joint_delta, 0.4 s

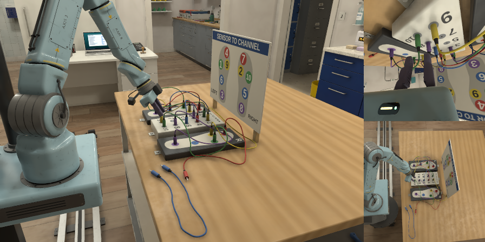R joints -61 29 -26 134 -77 20 128, 432 187 99, 48 -23 -85, 43 90 0, 23. Torso joints 516. Base. Camera 204 -741 480, 29 87 -41, 95 -32 0

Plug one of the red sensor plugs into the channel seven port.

R628373609494679556148500 B500500500
